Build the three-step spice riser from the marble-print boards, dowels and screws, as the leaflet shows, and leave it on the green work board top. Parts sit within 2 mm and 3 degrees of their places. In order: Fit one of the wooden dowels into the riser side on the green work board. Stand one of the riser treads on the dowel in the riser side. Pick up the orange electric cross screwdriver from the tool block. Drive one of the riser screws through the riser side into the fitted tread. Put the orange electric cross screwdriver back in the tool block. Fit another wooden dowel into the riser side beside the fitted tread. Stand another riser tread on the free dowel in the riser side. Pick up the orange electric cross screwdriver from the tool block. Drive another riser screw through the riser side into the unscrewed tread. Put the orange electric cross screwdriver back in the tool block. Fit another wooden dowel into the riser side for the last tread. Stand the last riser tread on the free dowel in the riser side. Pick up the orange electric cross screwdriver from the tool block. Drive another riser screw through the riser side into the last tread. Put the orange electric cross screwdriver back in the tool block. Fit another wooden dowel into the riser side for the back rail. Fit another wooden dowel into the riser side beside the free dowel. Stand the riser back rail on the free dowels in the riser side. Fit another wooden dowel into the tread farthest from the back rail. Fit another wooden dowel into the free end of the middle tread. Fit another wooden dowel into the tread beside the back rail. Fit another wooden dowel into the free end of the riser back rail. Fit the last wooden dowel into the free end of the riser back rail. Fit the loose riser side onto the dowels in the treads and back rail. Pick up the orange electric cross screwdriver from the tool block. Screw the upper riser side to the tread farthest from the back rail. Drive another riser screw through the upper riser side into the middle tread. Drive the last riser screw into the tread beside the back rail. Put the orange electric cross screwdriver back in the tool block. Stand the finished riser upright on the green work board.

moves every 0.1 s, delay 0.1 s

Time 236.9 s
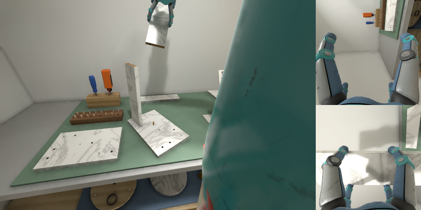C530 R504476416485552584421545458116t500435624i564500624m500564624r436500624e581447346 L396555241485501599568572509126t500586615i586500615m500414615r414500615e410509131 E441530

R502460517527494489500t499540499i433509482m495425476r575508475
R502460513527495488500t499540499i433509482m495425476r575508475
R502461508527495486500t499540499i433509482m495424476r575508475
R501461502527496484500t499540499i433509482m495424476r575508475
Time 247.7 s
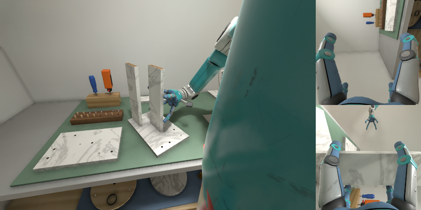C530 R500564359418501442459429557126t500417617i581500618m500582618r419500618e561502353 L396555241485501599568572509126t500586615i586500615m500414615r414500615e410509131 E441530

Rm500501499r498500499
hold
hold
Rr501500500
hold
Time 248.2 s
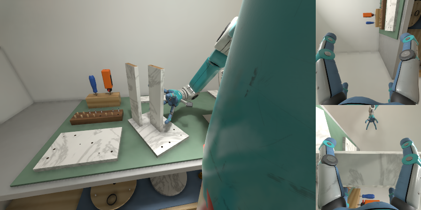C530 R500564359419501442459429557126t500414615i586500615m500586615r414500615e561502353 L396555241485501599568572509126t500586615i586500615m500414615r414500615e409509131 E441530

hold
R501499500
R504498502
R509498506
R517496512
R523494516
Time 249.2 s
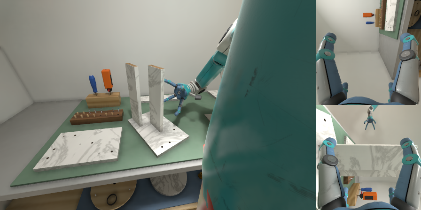C530 R511558369418501442458430558126t500414615i586500615m500586615r414500615e563503353 L396555241486501599568572509126t500586615i586500615m500414615r414500615e410509131 E441530

R489457512500499500500
R483450512
R481448511
R483450510
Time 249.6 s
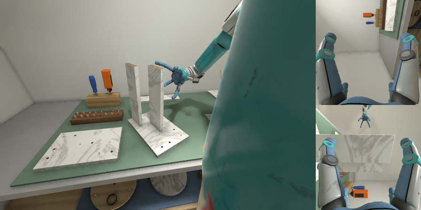C530 R506540375419501442458429557126t500414615i586500615m500586615r414500615e565490356 L396555241485501599568572510126t500586615i586500615m500414615r414500615e410509131 E441530

R483449510e500467504
R481448511
R481449511
R482450511
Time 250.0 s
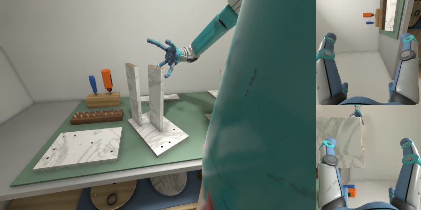C530 R498518380419501441458429557126t500414615i586500615m500586615r414500615e566476357 L396555241485501599568572510126t500586615i586500615m500414615r414500615e410509131 E441530

R484451511
R484452510
R484454509
R485458509
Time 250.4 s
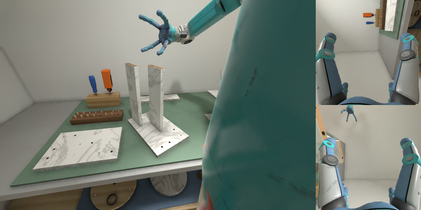C530 R490497384419501441458429557126t500414615i586500615m500586615r414500615e566467357 L396555241485501599568572510126t500586615i586500615m500414615r414500615e409509131 E441530

R490470506
R494482503
R498491501
hold
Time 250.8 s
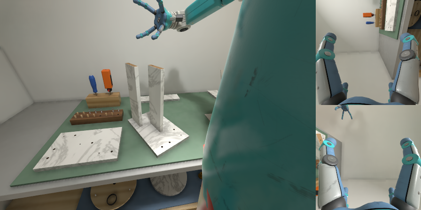C530 R486486387419501442458430557126t500414615i586500615m500586615r414500615e564464357 L396555241485501599568572509126t500586615i586500615m500414615r414500615e410509131 E441530

hold
hold
B501500503
B505500513
B511500528
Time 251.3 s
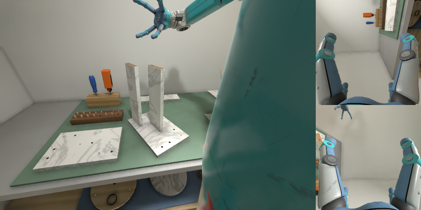C530 R486486387419501442458429557126t500414615i586500615m500586615r414500615e564464358 L396555241485501599568572510126t500586615i586500615m500414615r414500615e409509131 E441530

R497500500 L499500499 B516501543
B520501556
R498499500 B524502565
B527504569
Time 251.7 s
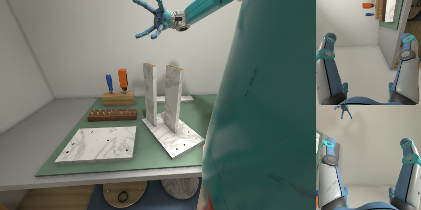C530 R485486387419501442458429557126t500414615i586500615m500586615r414500615e563464358 L396555240485501599568572510126t500586615i586500615m500414615r414500615e409509131 E441530

R498499500 B528506569
L499499499 B529507565
B528509555
B525510542
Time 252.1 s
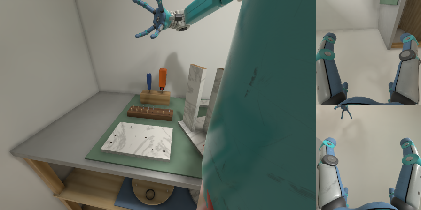C530 R485486387419501441458429557126t500414615i586500615m500586615r414500615e563464358 L396555240485501599568572509126t500586615i586500615m500414615r414500615e409509131 E441530

B522512533
L500499500 B516514522
R502499499 L500499500 B510515510
R504498500 L502498501 B504516496
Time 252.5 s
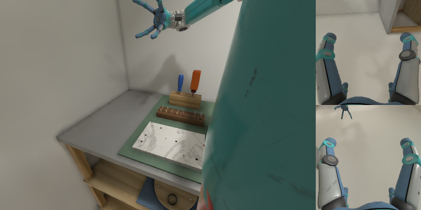C530 R485486387419501442458429557126t500414615i586500615m500586615r414500615e563464357 L396555240486501599569572509126t500586615i586500615m500414615r414500615e410509131 E441530

hold
R505497498
hold
hold
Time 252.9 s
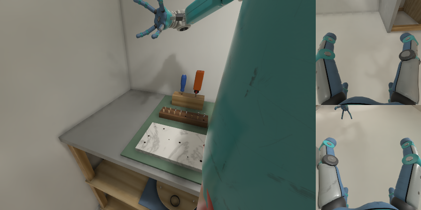C530 R486486387419501442458429557126t500414615i586500615m500586615r414500615e564464357 L396554241486501599568572510126t500586615i586500615m500414615r414500615e409509131 E441530

hold
hold
hold
R500497499497503499500t500505503i497500502m500495503r504500502 B500500500
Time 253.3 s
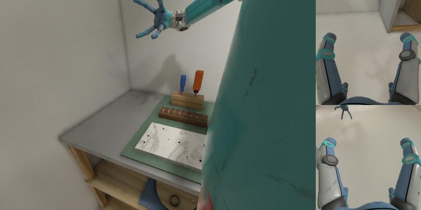C530 R486486387419501442458429557126t500414615i586500615m500586615r414500615e564464357 L396555241485501599569572509126t500586615i586500615m500414615r414500615e410509131 E441530

R498495500492506497500t500513508i489500508m500488508r512500508
R496493503487510496500r511500507
R498490503483513495500t500511506i488500507m500488506r510500506
R498489506478516494500t500508502i485500503m500486503r512500503
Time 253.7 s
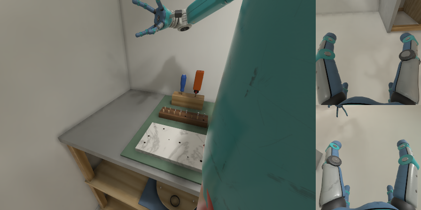C530 R485485388414498449461438568126t500423621i580500620m500579620r422500620e568462356 L396555241486501599569572509126t500586615i586500615m500414615r414500615e410509131 E441530

R495492512476519493500t500507501i484500502m500487502r512500502
R495496518477519493500i488500500m500488500r512500501 L499499499
R499498521478519494500t500503500i489500500m500489500r512500500 L500499499
R503500523477519495500t500504500i489500500m500489500r511500500
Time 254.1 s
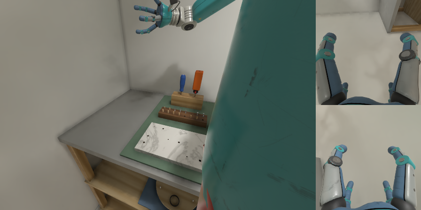C530 R482482393403494475478468592117t500433623i562500624m500563624r436500624e574457353 L396555240485501599568572510126t500586615i586500615m500414615r414500615e410509131 E441530

R505502525476520495500t500509500i489500500m500489500r511500500
R507505526476520495500t500510500i489500500m500489500r511500500
R510507526476520496500t500510500i489500500m500489500r511500500
R513509525477520496500t500509500i489500500m500489500r511500500
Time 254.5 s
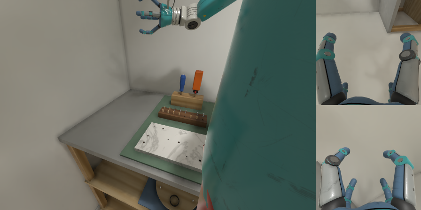C530 R484483405400499506506504600096t500441624i550500623m500550623r449500624e579454350 L396555240485501599568572509126t500586615i586500615m500414615r414500615e410509131 E441530

R516511524477520497500t500509500i495500500m500495500r505500500
R519512524477520498500t500509500i496500500m500495500r505500500
R522515525476521498500t500509500r504500500 L500499501
R524516523476522498500t500502500m500499500r501500500 L500499501
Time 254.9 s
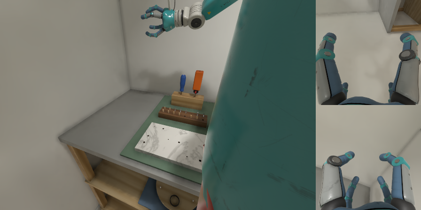C530 R491489417406510534535536586076t500452624i541500623m500542624r457500624e582451347 L396555240485501599568572510126t500586615i586500615m500414615r414500615e409509131 E441530

R524517520477521498500t500510499i481500496m500482496r519500496
R526518517477521499500t500503500i499500500m500499500r501500500
R529520516477522500500t500511498i488500497m500488497r513500497
R531522514476523500500t500500499i508500501m500508501r493500501
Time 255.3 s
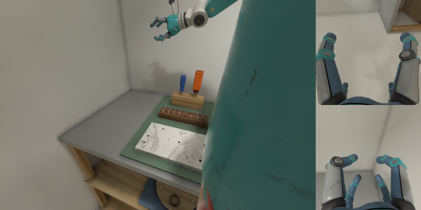C530 R502497426422529555559561553058t500461623i531500622m500532622r468500622e584449345 L396555241486501599568572510126t500586615i586500615m500414615r414500615e410509131 E441530

R531521511477523500500t500499500
R529517508480521501500r492500501
R525515506483518501500
R526516504483519501500
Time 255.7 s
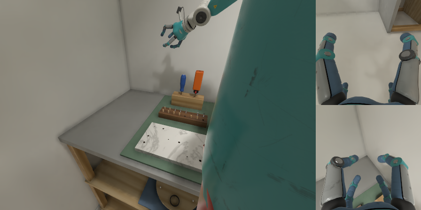C530 R515507431442549565569572508063t500461623i538500623m500538623r463500623e585448344 L396555241486501599568572509126t500586615i586500615m500414615r414500615e410509131 E441530

R530519501480522501500
R533519499479524501500
R532519496479524502500
R530518494480524502500
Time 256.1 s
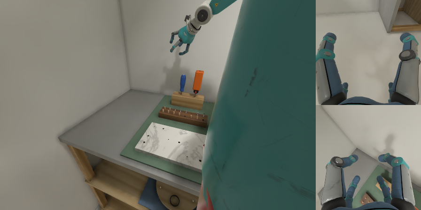C530 R528516432462567564564569466065t500461623i539500623m500539623r461500623e586448344 L396555241485501599568572509126t500586615i586500615m500414615r414500615e410509131 E441530

R530517491479525501500
R529516488478526501500
R528515486479526502500
R525513486480526502500
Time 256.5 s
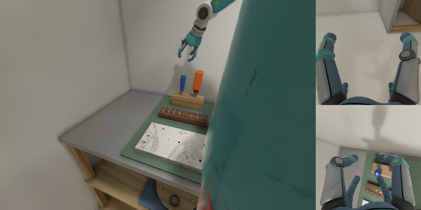C530 R542525428482585550541552426065t500461623i539500623m500539623r461500623e585448344 L396555241485501599568572509126t500586615i586500615m500414615r414500615e410509131 E441530

R523510485481525501500
R520507485481525501500
R517506486481527502500
R514504488482527502500
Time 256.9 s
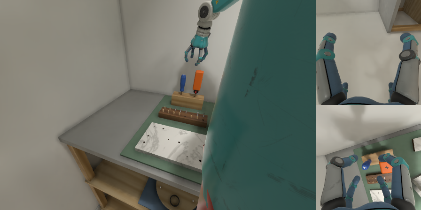C530 R552530421495596527507528404065t500461623i539500623m500539623r461500623e584450346 L396555241485501599568572509126t500586615i586500615m500414615r414500615e410509131 E441530

R511502490484524501500
R508501492487519500500
R506500495491514500500
R504500497495509500500
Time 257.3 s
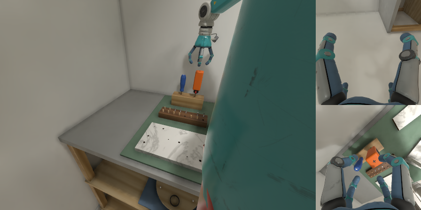C530 R557531416500600505471504404065t500461623i539500623m500539623r461500623e581453349 L396555241485501599568572509126t500586615i586500615m500414615r414500615e410509131 E441530

hold
R501499499
R501498500500500500500
hold
